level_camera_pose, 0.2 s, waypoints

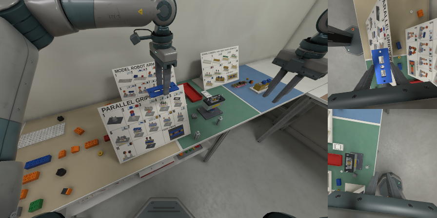R 439 304 364, 0 100 0, 42 0 -91, 28. L -4 296 415, 1 100 0, -43 0 90, 58. Base. Head 0 46. Camera 613, 0 72 69, 100 0 0
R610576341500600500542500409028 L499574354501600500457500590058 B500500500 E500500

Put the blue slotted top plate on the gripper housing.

R611577341500600500541500409028 L500574354500600500459500591048 B531435500
